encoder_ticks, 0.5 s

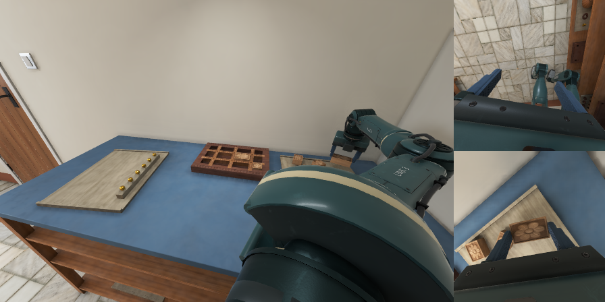R joints 91 123 -90 50 -98 72 23, -33 -863 94, -2 -34 -94, -100 7 -1, 74. L joints 89 77 -73 137 101 -101 61, 300 280 148, 1 1 -100, 0 -100 -1, 110. Torso joints 294. Base. Head -57 30. Camera 78 -76 467, 47 -73 -50, -84 -54 0
3078,3445,1027,2621,935,2865,2304,74,3060,2921,1222,3605,3200,895,2745,110,294,0,0,2048,1397,2388

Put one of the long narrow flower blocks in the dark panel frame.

3064,3397,1043,2786,897,2900,2442,65,3058,2921,1220,3606,3198,897,2744,110,295,0,0,2048,1399,2387
